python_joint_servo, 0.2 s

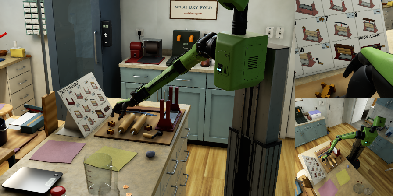R joints -26 59 65 -9 132, 358 -657 56, 60 14 -79, 23 -97 1, 29, tips 15 16 124, 14 77 125, 7 44 74, -10 41 66. Torso joints 863. Base. Camera 1180 1163 889, -47 -82 -34, -87 50 -1
arm.servo_j([-0.460, 1.031, 1.141, -0.158, 2.300])
arm.gripper.move(0.029)
arm.move_thumb(0.015, 0.016, 0.124)
arm.move_index(0.014, 0.077, 0.125)
arm.move_middle(0.007, 0.044, 0.074)
arm.move_ring(-0.010, 0.041, 0.066)
torso.move(0.863)
base.move(0.000, 0.000, 0.000)

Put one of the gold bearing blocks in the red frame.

arm.servo_j([-0.463, 1.027, 1.135, -0.106, 2.321])
arm.gripper.move(0.030)
arm.move_middle(0.007, 0.044, 0.073)
arm.move_ring(-0.010, 0.041, 0.065)
